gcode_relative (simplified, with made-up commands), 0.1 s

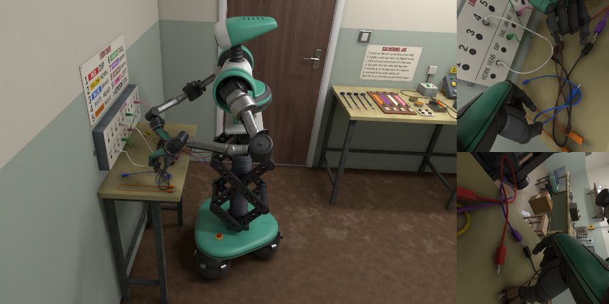R 364 175 836, 15 49 -86, -96 27 -1, 43, tips 15 7 124, 16 87 126, 7 44 74, -10 41 66, -22 39 60. L 350 371 877, 16 21 -97, -82 57 -1, 10, tips 15 -29 124, 15 -65 125, 6 -43 74, -10 -40 66, -21 -39 60. Base. Camera 35 1625 1768, 1 -85 -52, -100 -3 4

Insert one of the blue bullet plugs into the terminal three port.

T1 G91 G1 X-0.2 Y0.2 Z-1.9 A0.0 B0.0 C0.0 S47.8
T2 G91 G1 X0.1 Y-0.3 Z-3.1 A-0.1 B0.0 C0.6 S10.2
